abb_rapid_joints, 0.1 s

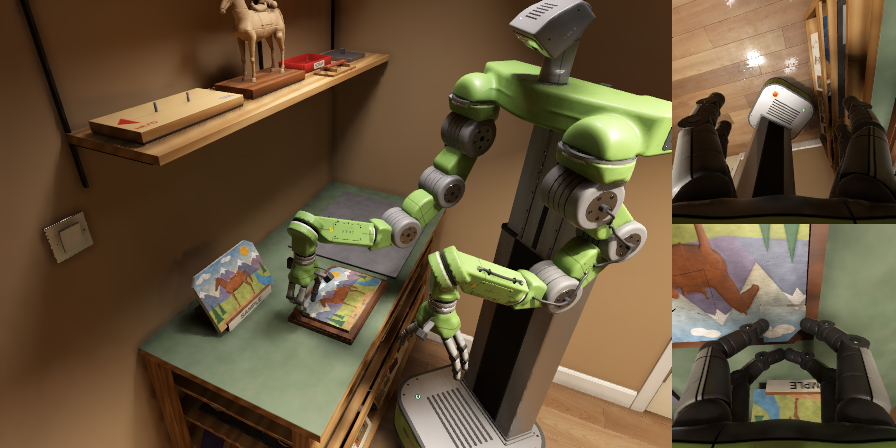R joints -7 23 16 72 123 140 89, 586 -145 859, 4 -4 -100, 72 69 0, 33, tips 18 -23 146, 18 26 147, -18 6 141, -18 -6 141. L joints -4 -47 75 90 108 161 -129, 357 181 908, 0 0 -100, 49 -87 0, 126, tips 18 74 147, 18 -74 147, -18 -74 147, -18 74 147. Torso joints 711. Base. Camera 801 750 1680, -28 -81 -52, -95 32 1
T_ROB_R: MoveAbsJ [-7.2,23.0,16.3,71.8,123.4,140.0,88.7], vmax, fine, tool0;
T_ROB_R: g_MoveTo 33.2;
T_ROB_R: Set_thumb [18.5,-23.5,146.5];
T_ROB_R: Set_index [18.4,25.8,146.8];
T_ROB_R: Set_middle [-18.4,6.4,140.6];
T_ROB_R: Set_ring [-18.4,-5.6,140.8];
T_ROB_L: MoveAbsJ [-3.6,-47.3,75.2,89.6,108.3,161.0,-128.5], vmax, fine, tool0;
T_ROB_L: g_MoveTo 126.1;
T_ROB_L: Set_thumb [18.4,74.0,146.6];
T_ROB_L: Set_index [18.4,-74.1,146.5];
T_ROB_L: Set_middle [-18.4,-74.1,146.5];
T_ROB_L: Set_ring [-18.4,74.1,146.5];
Set_torso [710.9];
Set_base [0.0,0.0,0.0];

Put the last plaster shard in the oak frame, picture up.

T_ROB_R: MoveAbsJ [-7.1,23.2,15.5,71.7,124.2,138.9,89.5], vmax, fine, tool0;
T_ROB_R: g_MoveTo 18.3;
T_ROB_R: Set_thumb [18.6,-4.8,139.5];
T_ROB_R: Set_index [18.4,-2.5,135.7];
T_ROB_R: Set_middle [-18.4,-0.3,137.7];
T_ROB_R: Set_ring [-18.4,1.0,137.8];
Set_base [0.0,0.3,0.0];
